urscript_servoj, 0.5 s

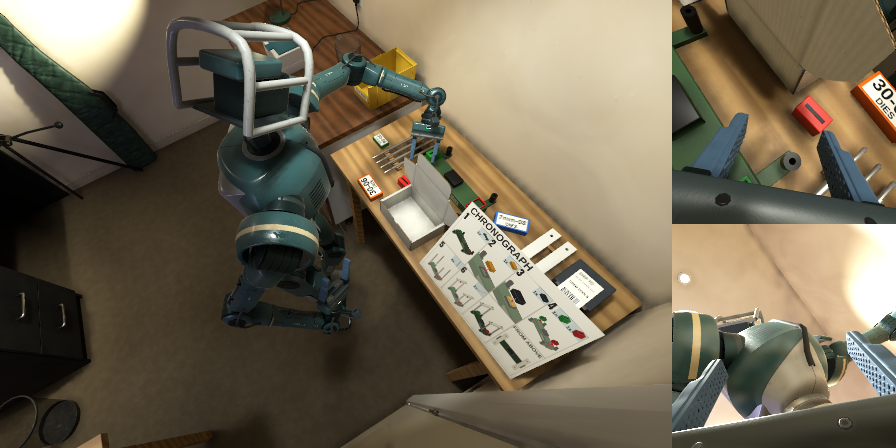R joints -40 11 2 94 -22 108 -47, 148 -187 1000, 23 53 82, 46 68 -57, 110. L joints 63 53 -81 72 -59 78 -101, 462 260 935, -22 -62 -75, -94 33 0, 65. Torso joints 492. Base. Camera 260 -511 1896, -11 47 -87, 99 -1 -13
servoj([-0.7035, 0.1873, 0.0331, 1.6429, -0.3878, 1.8783, -0.8181]) # right
rq_move(0) # right
servoj([1.1079, 0.9299, -1.4122, 1.2597, -1.0267, 1.3589, -1.7677]) # left
rq_move(105) # left
set_torso([0.492])
set_base([0.000, 0.000, 0.0000])

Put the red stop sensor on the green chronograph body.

servoj([1.1361, 0.7663, -1.4396, 1.0651, -1.0694, 1.6200, -2.0725]) # left
set_base([0.000, 0.000, -0.0003])
